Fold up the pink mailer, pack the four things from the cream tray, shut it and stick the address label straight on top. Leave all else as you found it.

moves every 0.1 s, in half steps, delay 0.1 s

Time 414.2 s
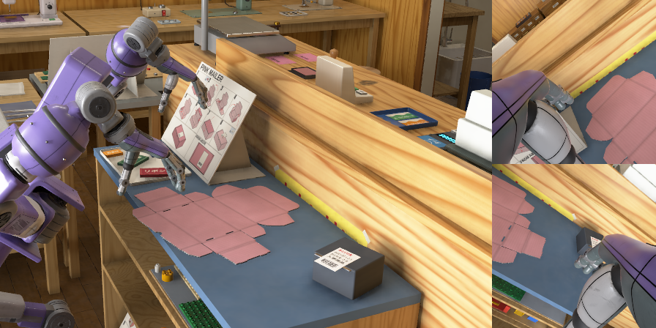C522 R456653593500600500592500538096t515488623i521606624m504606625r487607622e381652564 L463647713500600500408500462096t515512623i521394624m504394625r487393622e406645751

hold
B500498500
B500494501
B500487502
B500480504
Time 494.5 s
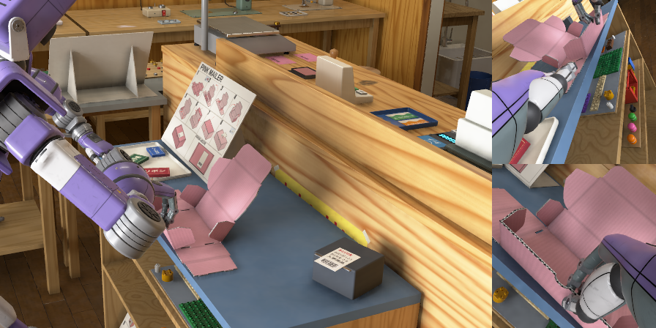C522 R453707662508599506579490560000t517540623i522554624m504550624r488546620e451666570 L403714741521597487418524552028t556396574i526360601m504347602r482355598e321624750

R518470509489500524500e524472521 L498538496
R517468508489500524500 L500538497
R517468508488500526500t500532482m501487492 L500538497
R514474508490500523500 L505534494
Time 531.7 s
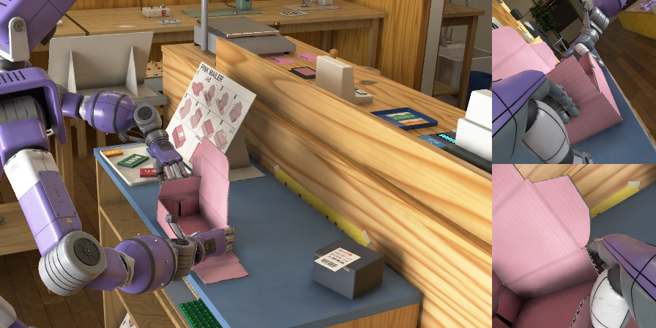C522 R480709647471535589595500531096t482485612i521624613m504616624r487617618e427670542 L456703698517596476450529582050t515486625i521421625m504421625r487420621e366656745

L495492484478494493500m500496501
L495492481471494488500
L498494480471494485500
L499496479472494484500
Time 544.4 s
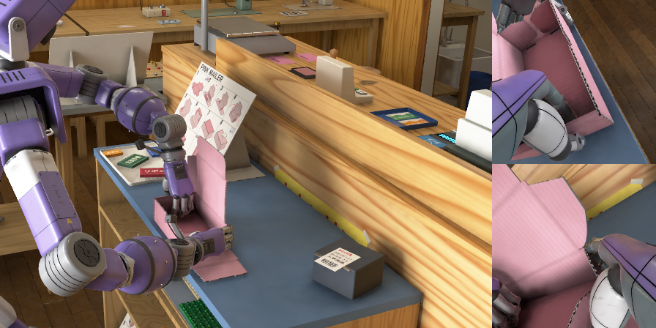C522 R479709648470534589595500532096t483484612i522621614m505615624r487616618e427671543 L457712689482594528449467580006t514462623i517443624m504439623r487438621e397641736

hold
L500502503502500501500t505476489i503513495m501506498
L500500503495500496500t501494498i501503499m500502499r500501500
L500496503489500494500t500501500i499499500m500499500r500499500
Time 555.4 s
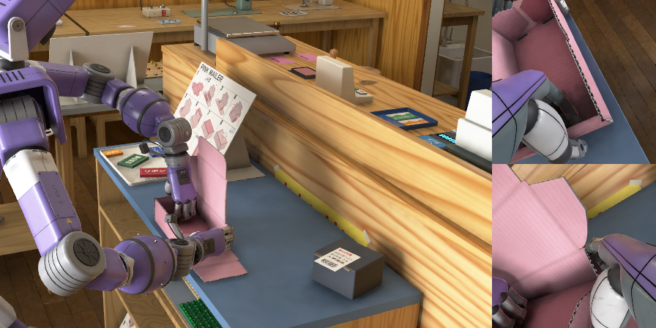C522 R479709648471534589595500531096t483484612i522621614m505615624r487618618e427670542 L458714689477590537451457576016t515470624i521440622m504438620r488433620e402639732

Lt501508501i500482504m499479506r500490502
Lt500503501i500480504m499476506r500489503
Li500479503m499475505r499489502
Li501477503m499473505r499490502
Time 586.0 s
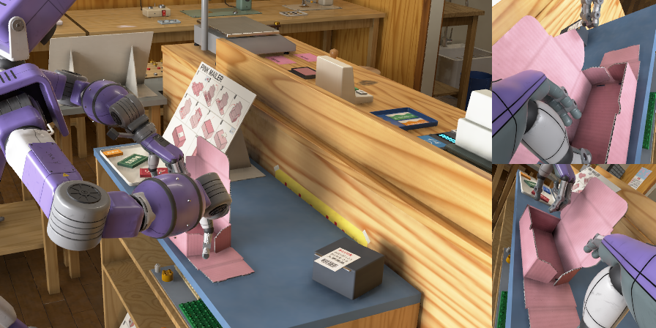C522 R487690613502597524507476597096t515463607i521630607m504631608r487631605e434638528 L457690676510599496408511537053t515487626i523417627m506422626r490462575e380646744

Lt500525497i498480498m498473499r496443549
Li499487497m499482498r498442528
Lr500460505
Lr501481498
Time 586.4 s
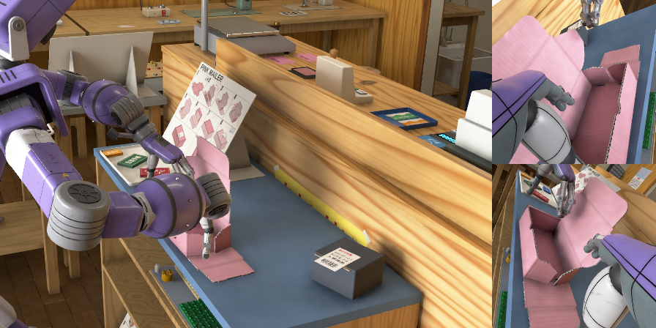C522 R487690613502597524507476597096t515463607i521630607m504631608r487631605e434638528 L457690676510599496408511537096t515512623i522395625m504395625r487401623e380646744

hold
Lr500497499
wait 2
Rt514509506i501502498m500501500
Rt545535510i502506496m500503501r500502499
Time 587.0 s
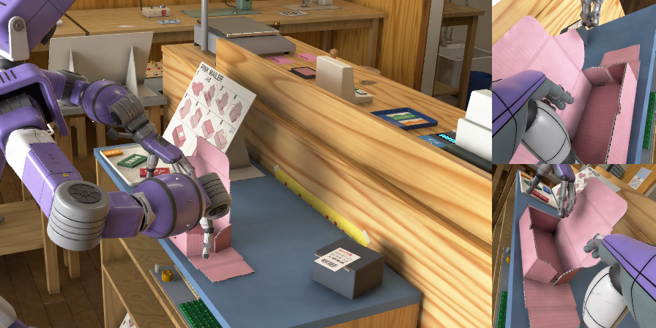C522 R487690613502597524507476597096t515464607i521630607m504631608r487631605e434638528 L457690676510599496408511537096t515512623i522395624m504394625r487393622e380646744

Rt564569499i504511492m500515499r498505498
Rt553595477i504508494m501520494r496511495
Rt510601461i504507494m501516494r496511494
Rt477576465
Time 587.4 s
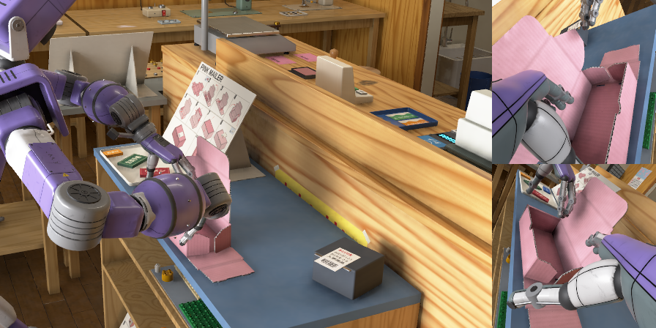C522 R487690613502597524507476597085t587545600i525640600m504649604r484640601e434638528 L457690676510599496408511537096t515512623i522395624m504394625r487393622e380646744

Rt472540483m500502499
Rt482514496
Rt491505500
Rt495503500
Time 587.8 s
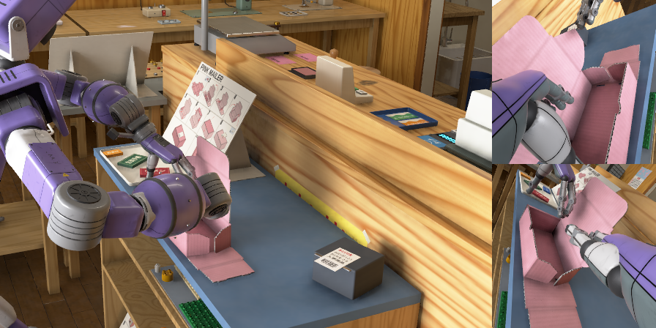C522 R487690613502597524507476597032t560602575i527643597m504653602r483645598e434638528 L457690676510599496408511537096t515512623i522395624m504394625r487393622e380646744

hold
hold
Rt501500500
Rt501500500
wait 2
Rt499500500
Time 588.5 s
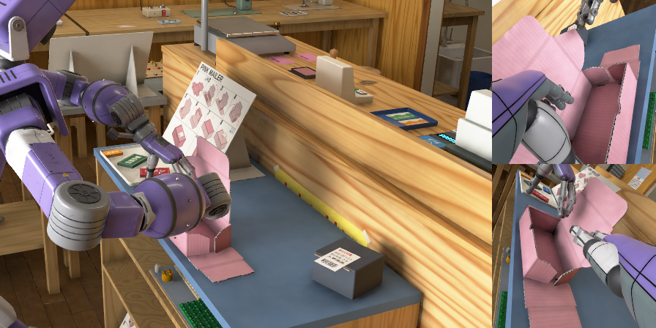C522 R487690613502597524507476597030t557604574i527643597m504653602r483645598e434638528 L457690676510599496408511537096t515512623i522395624m504394625r487393622e380646744

hold
hold
hold
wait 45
R494504501500508500500 L499504494500490500500t500492502i499502501m500503500r500503500
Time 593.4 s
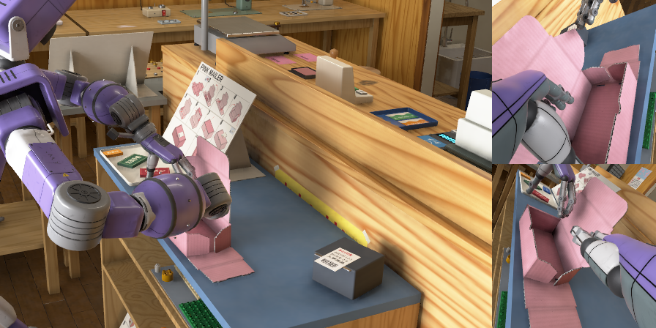C522 R487690613502597524507476597030t556604574i527643597m504653602r483645598e434638528 L457690676510599496408511537096t515512623i522395624m504394625r487393622e380646744

R492504501499510502500 L500504490500484500500t500487501i499508501m500509500r500508500
Lt500484501i500511501m500512500r500512500
R499500502500502500500 L501500498t500488500i500512500m500512500r500511500
Lt500489500i500511500m500512500r500512500
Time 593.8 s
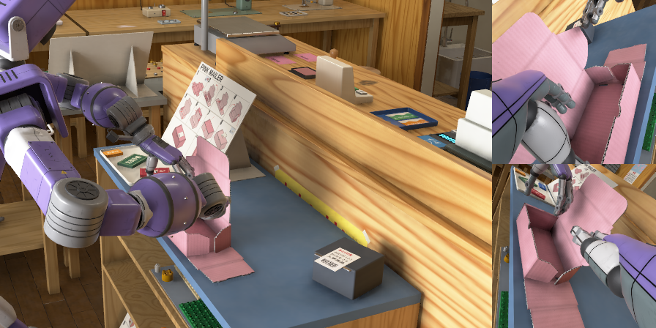C522 R486691613502597524511476596030t556604574i527643597m504653602r483645598e434637527 L457691675510599497405511531075t515496624i521407626m504406625r488405622e381648743

R500502500 Lt500487500i500511500m500512500r500512500
Lt500487500i500511500m500512500r500512500
Lt500489500i500511500m500512500r500512500
Lt500491500i500512500m500512500r500512500
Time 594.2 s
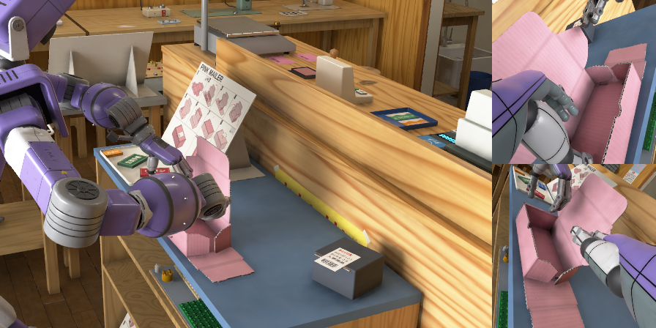C522 R486691613502597524512476596030t556604574i527643597m504653602r483645598e434636527 L457691675510599497405511531046t515482624i521421626m504421625r488420622e381648743

Lt501500500i500502500m500501500r500506500
Lt501487497i500508498m500504499r500506500
Lt500499500i500504500m499504500
Lt500492498i500506499m500504499
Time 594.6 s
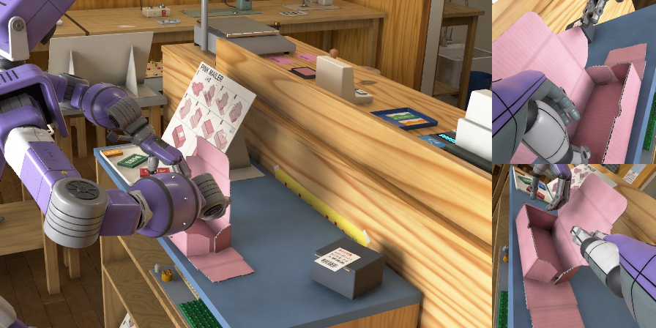C522 R486691613502597524512476596030t556604574i527643597m504653602r483645598e434637527 L457691675510599497405511531029t515472623i521430625m504428625r488429622e381648743

Lt500504501i500499500m500500501
L500500500500498500500t500498500i500502500m500501500
R497500500500502500500 L500500497500496500500t501486497i500508499m500505499
R493504502498508499500 L501502493500490500500t500499500i500500501m500501500
R488506503497514500500 L501504486500480497500t500506501m500500501
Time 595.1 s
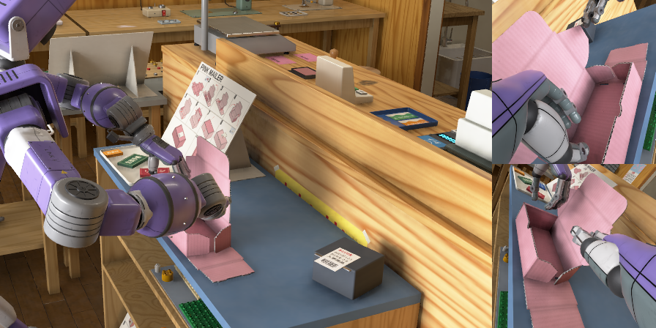C522 R485691613503597524513476596030t556604574i527643597m504653602r483645598e433635526 L457691675510599497405511529018t516466622i521435624m504432624r488430622e382649742

R485508503499516502500 L501506483500474497500
R485508503499518502500 L500508480500472497500i500499500
R486508505498518499500 L501508483501472498500
R485508506498518499500 L501508483501472498500
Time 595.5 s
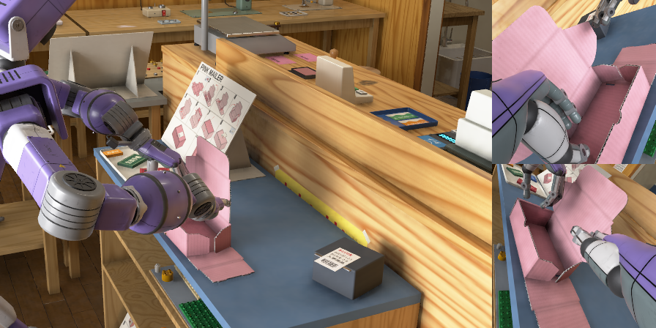C522 R483692614505598521524478594030t556604574i527643597m504653602r483645598e432631524 L458692672512599498401512511030t515476624i521431626m504431626r488430622e385655737

R485508506500518500500 L501508483500472500500
R485508506499518502500 L501510483500472500500
R488508509499518502500 L501508483501474498500
R489508511497518500500 L502508481501474498500e527518465
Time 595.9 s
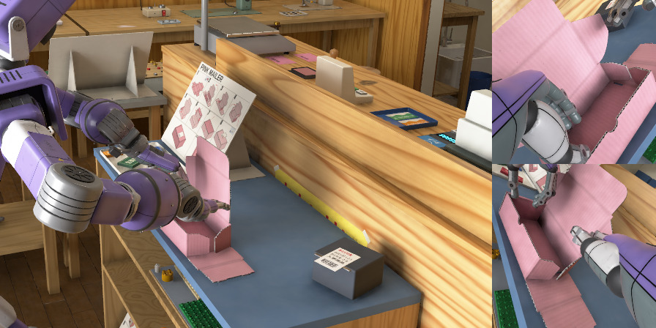C522 R480694615507598520536479591030t556604574i527643597m504653602r483645598e432628524 L458694668512599501401513491030t515476624i521431625m504431626r488430622e390661730

R492508517500516500500 L500508480501474498500e525518464
R497506520500516500500 L501508483501472498500e525520461
R501504518500514500500 L501520486501478498500e515522468
L501538493500490500500e499520482
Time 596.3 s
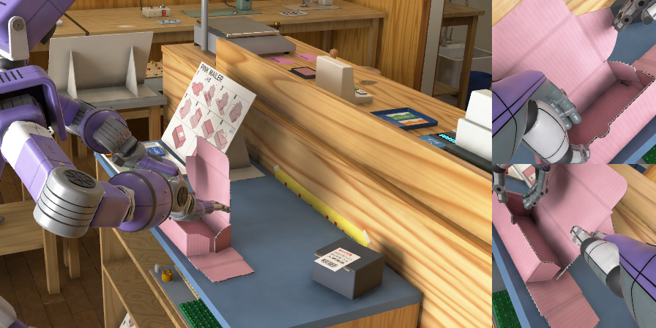C522 R478696618509598518547480586030t556604574i527643597m504653602r483645598e432633525 L458696665513599504405514473030t515476624i521431625m504431626r488430622e395665723

R500498503501502498500 L498552499500498500500e486518495
R500500500 L499556502
L500544500
hold
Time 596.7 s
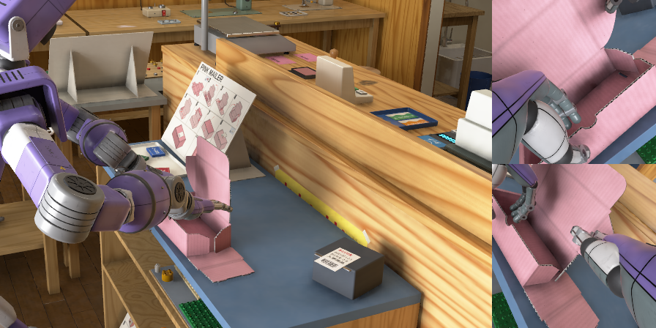C522 R479696619510598518548479585030t556604574i527643597m504653602r483645598e432634525 L458706664513599504406514470030t515476624i521431625m504431626r488430622e392668722

hold
L500500500
hold
Lt500495500i500505500m500506499r500505500
hold
Li500505500m500506500r500506500
